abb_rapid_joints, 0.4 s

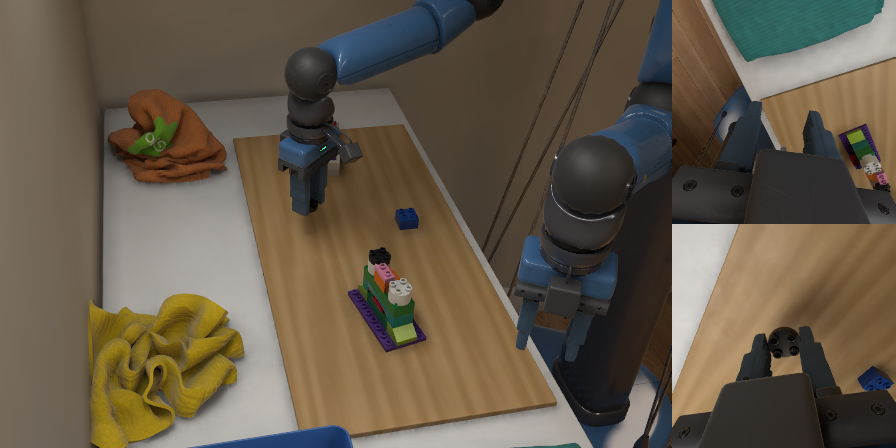R joints -24 15 71 0 -86 72, 484 -35 71, 0 0 -100, -74 -67 0, 31. L joints 43 -7 117 0 -110 17, 301 422 181, 0 0 -100, 87 -50 0, 43. Torso joints 782. Base. Camera 693 989 825, -19 -77 -61, -98 22 4
T_ROB_R: MoveAbsJ [-24.3,14.9,70.8,-0.3,-85.8,72.1], vmax, fine, tool0;
T_ROB_R: g_MoveTo 30.5;
T_ROB_L: MoveAbsJ [43.1,-7.0,116.9,0.1,-110.1,17.2], vmax, fine, tool0;
T_ROB_L: g_MoveTo 43.1;
Set_torso [782.0];
Set_base [0.0,0.0,0.0];

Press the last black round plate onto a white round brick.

T_ROB_R: MoveAbsJ [-38.6,18.8,76.2,0.0,-95.0,100.5], vmax, fine, tool0;
T_ROB_R: g_MoveTo 0.3;
